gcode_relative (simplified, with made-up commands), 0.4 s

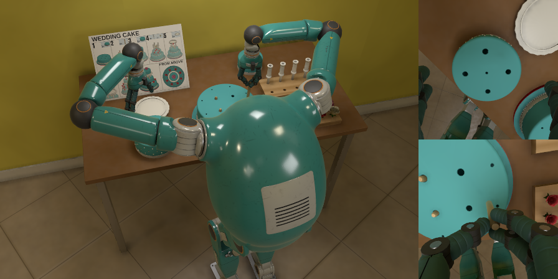R 399 -144 937, 0 1 -100, -24 -97 -1, 0, tips 0 -6 145, 12 11 147, -12 8 146. L 451 300 946, 0 0 -100, 65 -76 0, 126, tips 0 75 145, 12 -74 147, -12 -74 147. Base. Camera -763 486 2104, 61 -24 -76, -37 -93 0

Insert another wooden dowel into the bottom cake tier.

T1 G91 G1 X-10.0 Y43.9 Z-7.3 A0.3 B0.0 C5.6 S0.0
